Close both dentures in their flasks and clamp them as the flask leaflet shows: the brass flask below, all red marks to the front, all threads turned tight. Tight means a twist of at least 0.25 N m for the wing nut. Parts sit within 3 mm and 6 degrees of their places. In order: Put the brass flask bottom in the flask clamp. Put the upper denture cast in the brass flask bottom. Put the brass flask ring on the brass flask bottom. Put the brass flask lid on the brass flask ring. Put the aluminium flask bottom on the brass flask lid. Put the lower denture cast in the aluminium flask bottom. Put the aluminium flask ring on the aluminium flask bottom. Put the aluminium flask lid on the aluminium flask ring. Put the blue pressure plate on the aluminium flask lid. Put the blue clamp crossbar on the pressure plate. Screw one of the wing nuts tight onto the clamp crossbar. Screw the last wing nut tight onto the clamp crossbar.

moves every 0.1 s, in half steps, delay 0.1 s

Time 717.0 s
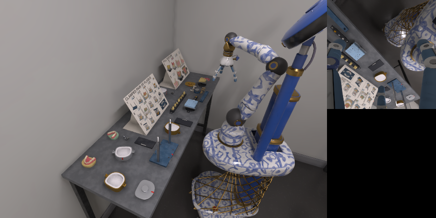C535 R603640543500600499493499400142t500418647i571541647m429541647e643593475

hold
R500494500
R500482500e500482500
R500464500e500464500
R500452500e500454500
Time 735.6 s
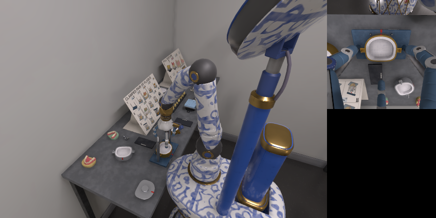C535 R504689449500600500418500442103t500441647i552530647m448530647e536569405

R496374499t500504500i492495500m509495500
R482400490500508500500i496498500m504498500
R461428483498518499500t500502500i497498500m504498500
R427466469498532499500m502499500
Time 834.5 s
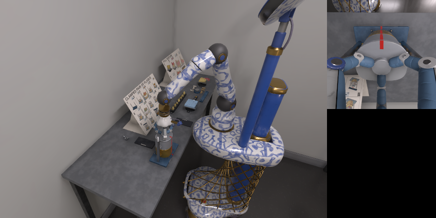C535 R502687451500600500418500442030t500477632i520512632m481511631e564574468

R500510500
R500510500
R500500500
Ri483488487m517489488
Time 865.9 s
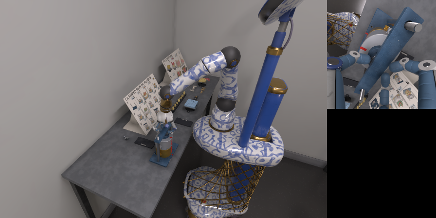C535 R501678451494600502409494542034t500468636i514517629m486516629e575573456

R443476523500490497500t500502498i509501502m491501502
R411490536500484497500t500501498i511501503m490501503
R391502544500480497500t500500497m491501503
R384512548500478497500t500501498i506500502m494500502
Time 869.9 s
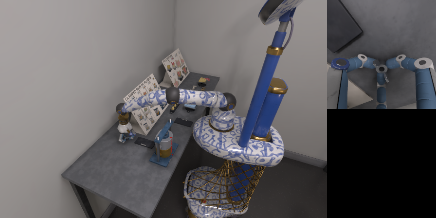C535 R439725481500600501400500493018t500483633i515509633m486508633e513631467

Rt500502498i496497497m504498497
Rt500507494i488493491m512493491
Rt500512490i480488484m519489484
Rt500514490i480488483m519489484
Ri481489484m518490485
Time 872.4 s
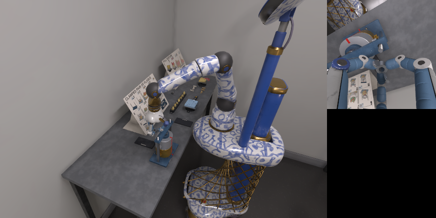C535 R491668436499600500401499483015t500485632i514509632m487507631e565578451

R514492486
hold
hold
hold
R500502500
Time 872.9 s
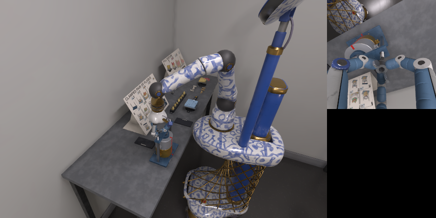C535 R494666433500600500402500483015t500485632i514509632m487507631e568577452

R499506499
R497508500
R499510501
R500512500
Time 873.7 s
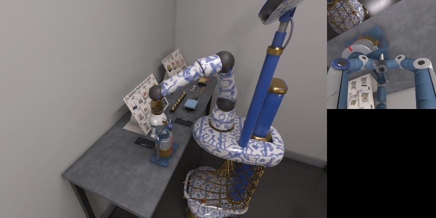C535 R493670433500600500402500483015t500485632i514509632m487507631e567577451

R500512500
R500510500
R500510500
R500510500
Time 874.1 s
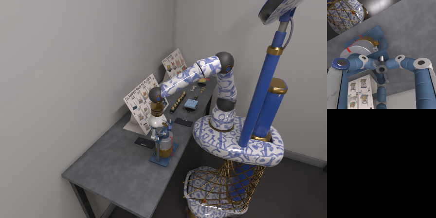C535 R493672433500600500402500483015t500485632i514509632m487507631e566578450

R501512501
R501510501
R501510501
R499512501
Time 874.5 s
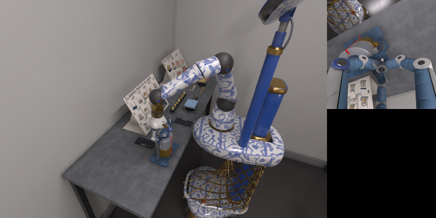C535 R493674433500600500402500483015t500485632i514509632m487507631e566578450

R499512501
R499510501
R501510501
R500500500
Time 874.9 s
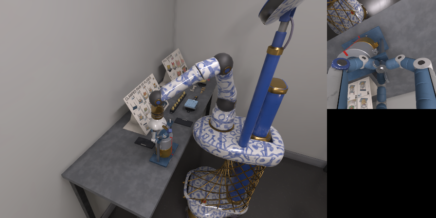C535 R493676433500600500402500483015t500485632i514508632m487507631e565579449

R499498501
hold
hold
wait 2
R500500503500546500500t500512492i482489486m516491488
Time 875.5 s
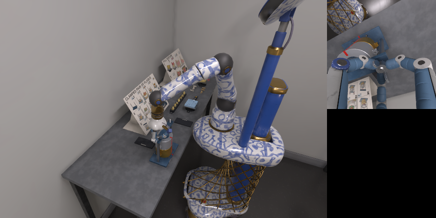C535 R493676433500600500402500483015t500485632i514508632m487507631e565579449

R500500503500592500500t500508495i487492491m512494492
R500500503500614500500t500503498i494498497m504497497
R499500501500610500500t500499500i499501500m499500500e511512469
R500496500500572500500t500499500i500502500m498500500
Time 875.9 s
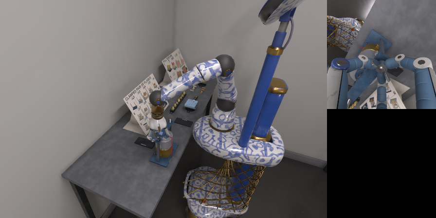C535 R493676433500600500410500543015t500484632i515508632m488507631e566580447

R500494500500528500500t500501500i499501500m499500500
R500492500t500500499i500501500m499500500
R499492499t500499499i502501499m498501500
R497492500t500492500i507504499m493504500
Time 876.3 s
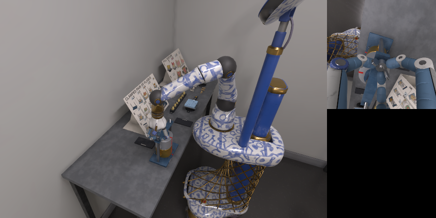C535 R493675433500600500421500561019t500482633i515510633m486508632e568581444

R496492501t500497499i503501500m497502500
R496494501t500492500i506503501m493504501
R494496503t500496500i502501501m497502501
R492496500t500490500i506503500m492504501
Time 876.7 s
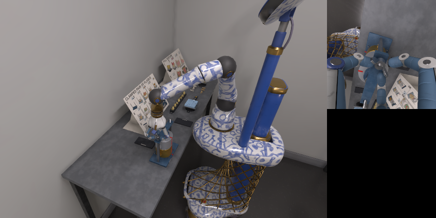C535 R493674433500600500421500561032t500475632i521512632m481511632e567581444

R484498496t500496499i501501500m497501500
R475498492t500492500i505503500m494504500
R467498493t500494500i505503501m495504501
R462496499t500493504i507504504m494505504
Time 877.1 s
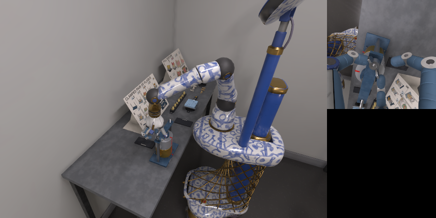C535 R489673433500600500421500561046t500466633i525514632m474514633e565582443

R463494509t500497502i503502502m497502502
R466492520t500495506i505503505m496502505
R472494528t500500503i502501502m499501502
R482494533t500498505i505503506m496502506
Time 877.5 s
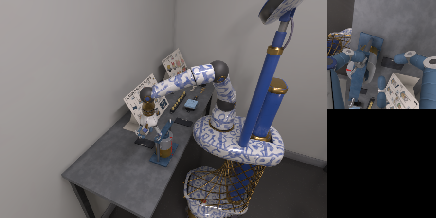C535 R482672435500600500421500561060t500457638i531518637m469518637e560585443

R492494537t500505500i501500501m499500501
R502494538t500505502i504502506m496502506
R510494535t500508500
R521496527t500507500
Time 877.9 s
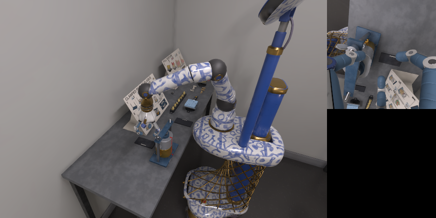C535 R480671442500600500421500561065t500459641i535520642m465520642e558584445

R531500517t500506499
R534500506t500502500
R533500496t500499501
R530500484t500496502e524492496
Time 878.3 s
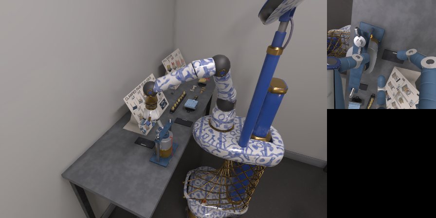C535 R486671445500600500421500561062t500467640i536521644m464521644e562581448

R525500477t500494503
R515502470t500493503
R507502467t500493503
R496502467t500493503
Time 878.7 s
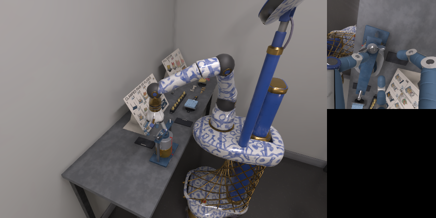C535 R490671440500600500421500561063t500464642i536521644m464521644e566579447

R489500469t500493502
R479500476
R472500483t500496500
R466500492t500498500
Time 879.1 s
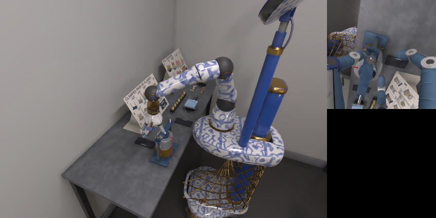C535 R488671435500600500421500561068t500457645i536521644m464521644e565582444

R466500503
R470500513t500502500
R475500520t500504500
R482500527t500505499
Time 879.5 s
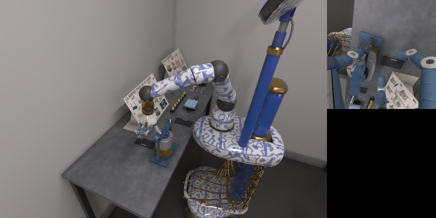C535 R482671435500600500421500561071t500453645i536521644m464521644e559585443

R490500533t500506499
R502500535t500507499
R510500533t500507499
R520500528t500506499
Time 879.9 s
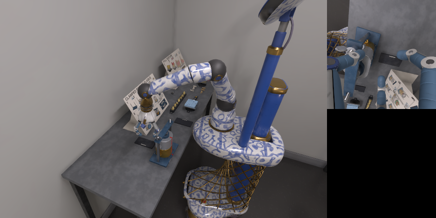C535 R480671441500600500421500561068t500457644i536521644m464521644e558585445

R528500523
R533500510t500501500
R534500500
R530500490t500498501e524490499
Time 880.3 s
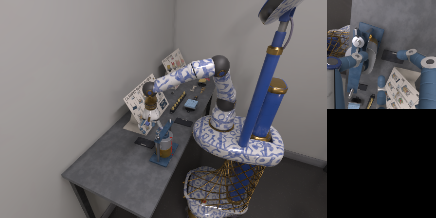C535 R486671445500600500421500561064t500463643i536521644m464521644e562581448

R527500482t500496501e523494494
R521500473t500495501
R514500469t500494501
R501500467t500494501
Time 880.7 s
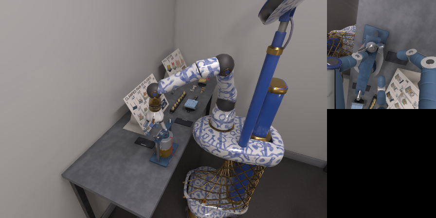C535 R490671441500600500421500561065t500463644i536521644m464521644e566579448

R490502468t500494501
R480500472
R476500479
R472500489
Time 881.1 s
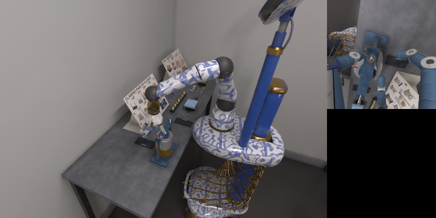C535 R488671435500600500421500561068t500457645i536521644m464521644e565581445

R467500499
R466500509t500501499
R470500516t500503499
R482500513t500504499
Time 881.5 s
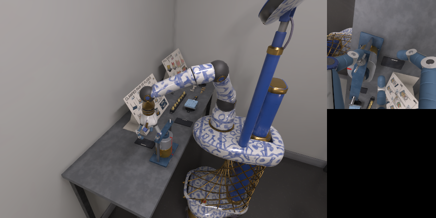C535 R482671435500600500421500561071t500453645i536521644m464521644e560585443

Rt500506499
Rt500506499
Rt500506499
Rt500506500
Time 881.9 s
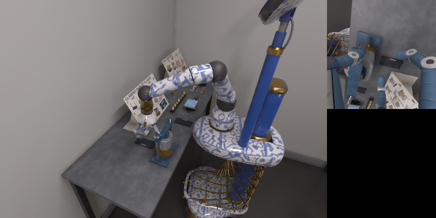C535 R481671436500600500421500561069t500456644i536521644m464521644e558585443

R499500507t500506500
R494500520
R493500530t500505499
R500500534
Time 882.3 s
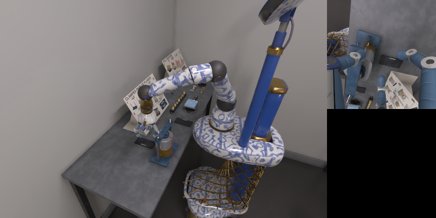C535 R480671438500600500421500561067t500459644i536521644m464521644e558585444

R511500531
R521500527
R527500521t500501500
R531500511t500499500
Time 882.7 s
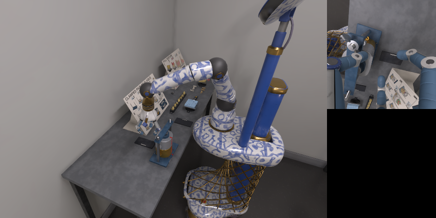C535 R482672444500600500421500561064t500463643i536521644m464521644e559583447

R534500500t500498501
R531500489t500496501e527490499
R527500482
R520500474t500495501
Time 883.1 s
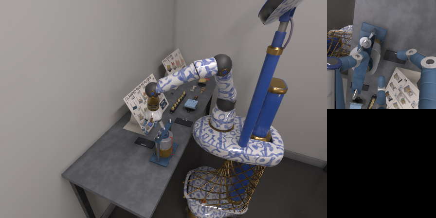C535 R489672443500600500421500561064t500463643i536521644m464521644e564580448

R511500469t500494501
R501500467
R493500467t500494500
R483500472
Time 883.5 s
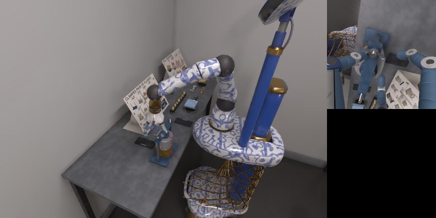C535 R490672438500600500421500561067t500459644i536521644m464521644e566580446

R474500477
R470502487
R467500499
R466500509t500502500
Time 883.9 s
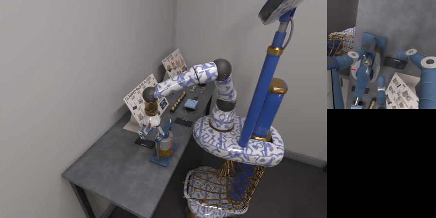C535 R485672434500600500421500561070t500455644i536521644m464521644e562583443

R470500518t500503500
R477500526t500505500
R487500530t500506500
R494500534t500507500
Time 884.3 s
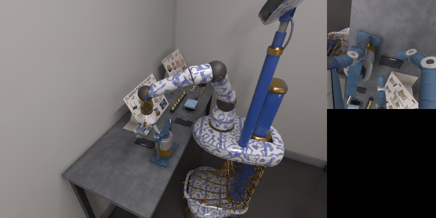C535 R480672437500600500421500561070t500454644i536521644m464521644e558585443

R506500534t500507499
R517500531t500506499
R526500525
R530500515
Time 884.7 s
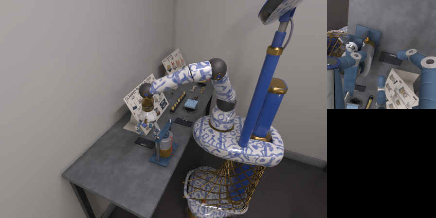C535 R482672443500600500421500561065t500461644i536521644m464521644e558584446

R525494508e523488503
R511480503500498500500t500498500
R500476497500486500500t500500496i496498494m504498494
R499482493500462500500t500504492i491495488m509495488
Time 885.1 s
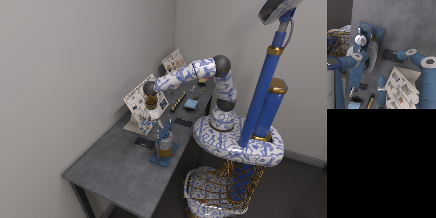C535 R485670445500600500420500560065t500462643i536521644m464521644e562581448

R506492489500434500500t500509490i490494489m510494489
R511496483501410501500t500509493i491495494m509495494
R514498480501396501500i497498498m503498498
R515498479500392500500i497498500m503498499
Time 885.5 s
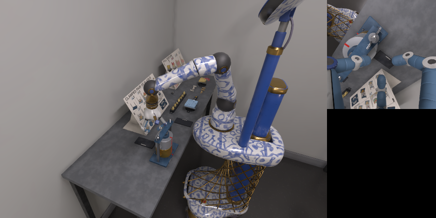C535 R487668442499600500401499513041t500471633i525514633m475514633e563579451

R515498479500390500500t500500501i498499499m503498499e504492516
R514498480500392500500t500499502i490494495m510495495e506494511
R515500479501390501500t500497501i499500500m501500500
R516498482501390501500t500502499m498501501
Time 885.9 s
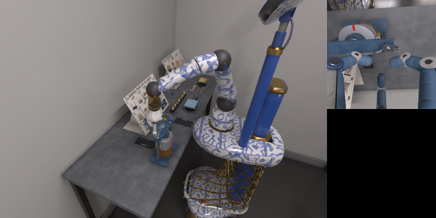C535 R490668438500600500421499439032t500472634i519511630m481511631e564577455

R516498482500394500500t500502498
R513498482501402499500
R510500484501418499500
R507500490500442500500i501500500
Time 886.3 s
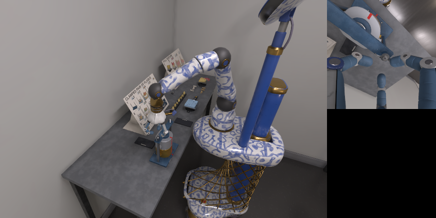C535 R493668434500600500482500402036t500473633i522513632m477513633e565576458

R506500494500468500500
R503498497500488500500
hold
R499500501
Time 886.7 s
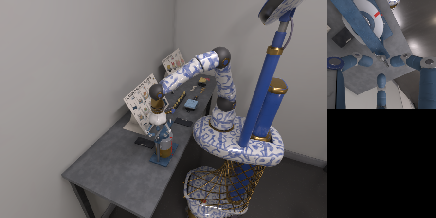C535 R494668433500600500503500400037t500473633i523513632m477513633e565575459

hold
R500502500500496500500
R500504500500486500500
R501508501500478500500
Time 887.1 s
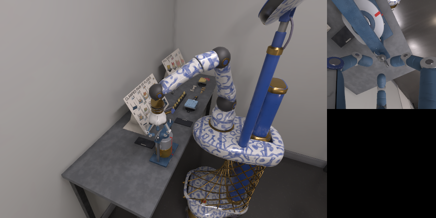C535 R493668433500600500505500400037t500473633i523513632m477513633e564575459

R501510501500474500500
R500518500500478500500
R500532500500486500500e493506487
R500536500
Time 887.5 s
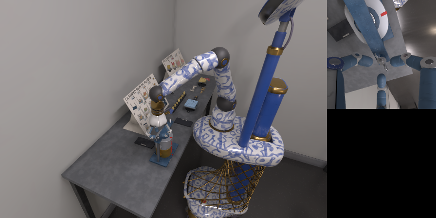C535 R493671433500600500521500402037t500473633i523513632m477513633e563576460

R500530500
R501520501
hold
R500502500
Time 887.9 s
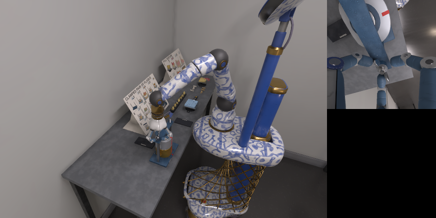C535 R494677433500600500522500403037t500473633i523513632m477513633e562577457

hold
Rt500505500i496498500m504498500
hold
Rt500505500i496498500m504498500
Rt500503500i496498500m504497500
